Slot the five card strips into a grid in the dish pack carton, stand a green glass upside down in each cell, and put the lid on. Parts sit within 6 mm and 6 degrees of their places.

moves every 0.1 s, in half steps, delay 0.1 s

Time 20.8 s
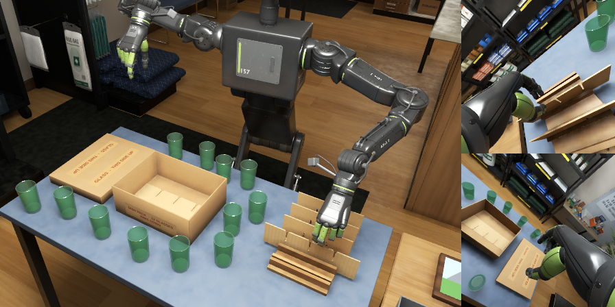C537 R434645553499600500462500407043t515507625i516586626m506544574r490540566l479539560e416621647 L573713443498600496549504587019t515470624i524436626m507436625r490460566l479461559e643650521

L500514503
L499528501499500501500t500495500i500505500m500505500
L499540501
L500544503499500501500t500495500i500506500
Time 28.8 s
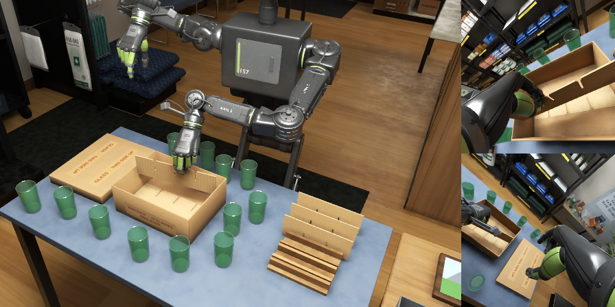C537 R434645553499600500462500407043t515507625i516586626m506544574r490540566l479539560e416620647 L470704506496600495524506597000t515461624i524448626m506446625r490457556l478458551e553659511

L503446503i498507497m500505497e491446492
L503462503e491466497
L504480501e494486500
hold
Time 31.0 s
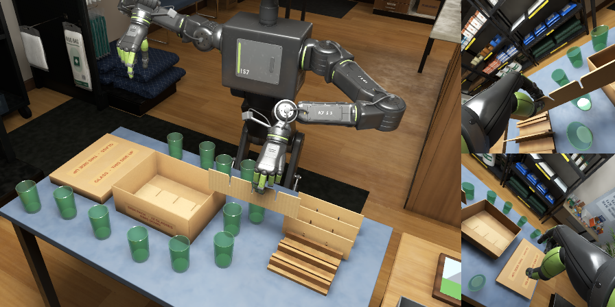C537 R434645553499600500462499407043t515507625i516586626m506544574r490540566l479539560e416621647 L534693467495600493534508594000t515461624i523448625m506446625r490457556l478458551e624646507

L612496438499506499500
L612500438499504499500
L607500439499504501500
L596506445499504501500
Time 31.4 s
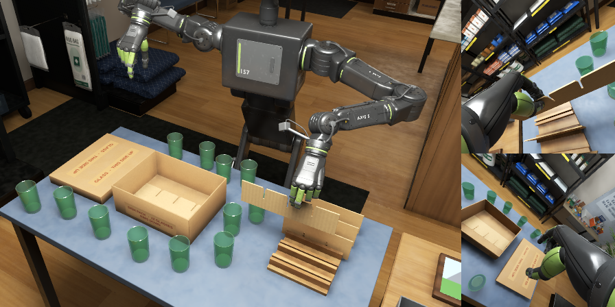C537 R434645553499600500462500407043t515507625i516586626m506544574r490540566l479539560e416621647 L560692451495600493538508592000t515461624i523448625m506446625r490457556l478458551e643644519

L566528466
L534548485500502500500
L514560497e477516481
L504564501e474518478
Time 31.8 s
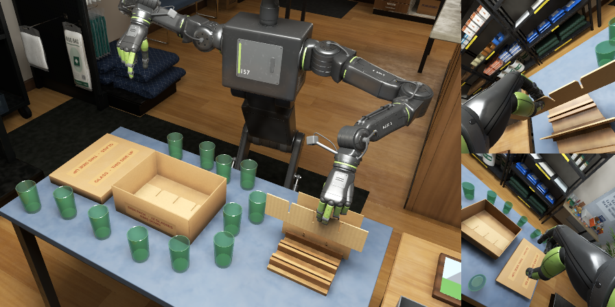C537 R434645553499600500462500407043t515507625i516586626m506544574r490540566l479539560e416621647 L572698443495600493540508591000t515461624i523448625m506446625r490457556l478458551e645646522

L502568504e471520475
L504566504e471530478
L503550503e471526478
L502538504
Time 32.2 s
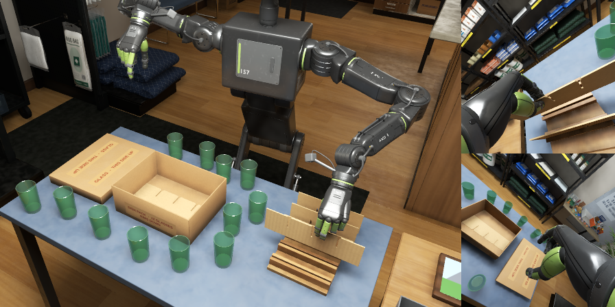C537 R434645553499600500462500407043t515507625i516586626m506544574r490540566l479539560e416621647 L572711443495600493540508591000t515461624i523448625m506446625r490457556l478458551e644649521

L502522504
hold
hold
L503500503
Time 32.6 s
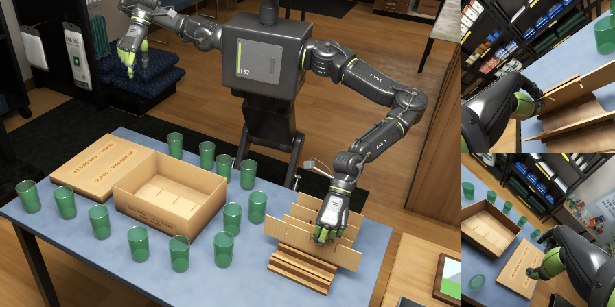C537 R434645553499600500462500407043t515507625i516586626m506544574r490540566l479539560e416621647 L572716443495600493540508591000t515461624i523448625m506446625r490457556l478458551e643650521

L503500503497500497500
L502500504496500496500
L499500507497500494500
L500498506496500493500
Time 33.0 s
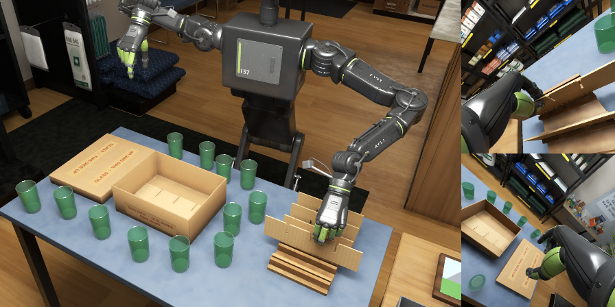C537 R434645553499600500462500407043t515507625i516586626m506544574r490540566l479539560e416621647 L572715444498600491540509591000t515461624i523448625m506446625r490457556l478458551e643651521

L500502506494500494500
L500506506496500496500
L502512504
L503514503
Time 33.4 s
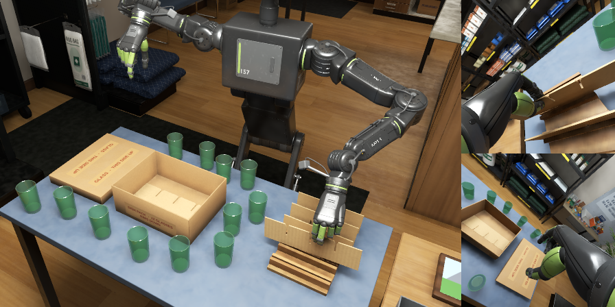C537 R434645553499600500462500407043t515507625i516586626m506544574r490540566l479539560e416621647 L572716444501599488541511591000t515461624i523448625m506446625r490457556l478458551e643651520

L503514503
L503514503
L503514503
L503512503
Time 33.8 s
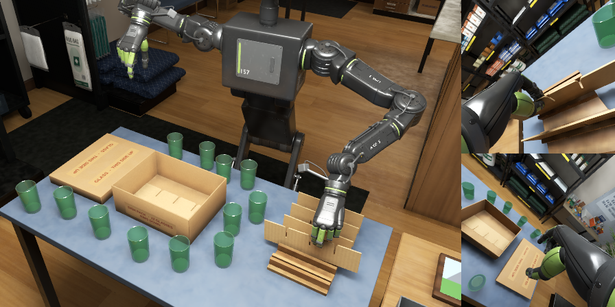C537 R434645553499600500462500407043t515507625i516586626m506544574r490540566l479539560e416621647 L572719444501599488541511591000t515461624i523448625m506446625r490457556l478458551e642652520

L504512504501500501500
L506514503502500504500
L506514503503500506500
L506512503503500506500
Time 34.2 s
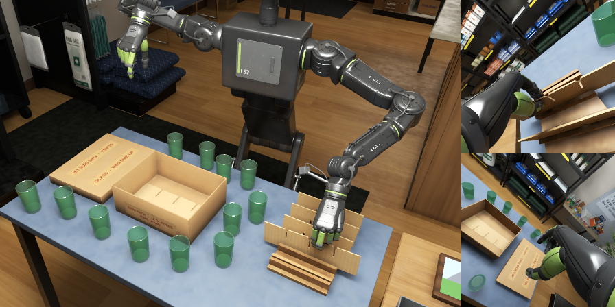C537 R434645553499600500462500407043t515507625i516586626m506544574r490540566l479539560e416621647 L572721444499599489541510591000t515461624i523448625m506446625r490457556l478458551e642653520

L504512501502500504500
L504514501502500504500
L503512503502500504500
L504508504503500503500
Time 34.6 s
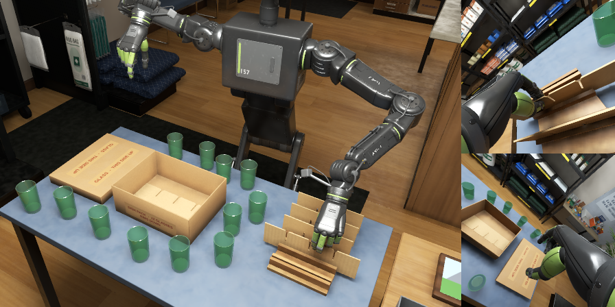C537 R434645553499600500462500407043t515507625i516586626m506544574r490540566l479539560e416621647 L572724443496599491540510591000t515461624i523448625m506446625r490457556l478458551e642654521

hold
L502502504
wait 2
Lt502491497i499505498m499504498
Lt501497499i500502499m500501499
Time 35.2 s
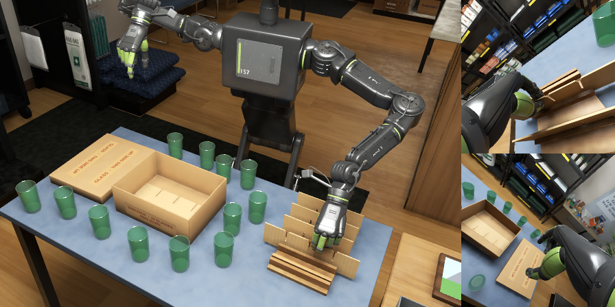C537 R434645553499600500462500407043t515507625i516586626m506544574r490540566l479539560e416621647 L572724443495600492540509591000t515461624i523448625m506446625r490457556l478458551e642654520

Lt500501500i500499500m500499500
Lt500503500i500497500m500497500
Lt500505500i500495500m500495500
Lt500510500i500488500m500490500r500502504l501502502
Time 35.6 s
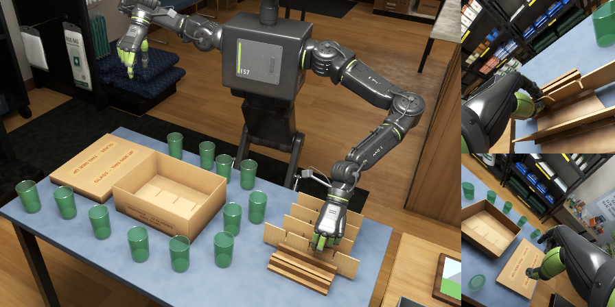C537 R434645553499600500462500407043t515507625i516586626m506544574r490540566l479539560e416621647 L572724443495600492540509591003t514463624i524446625m506444625r490457556l478458551e642654520

Lt500507500i500490500m500493500r500501503l500501503
Li500494500r500502507l501502506
Lr500500504l500501504
Lr500501503
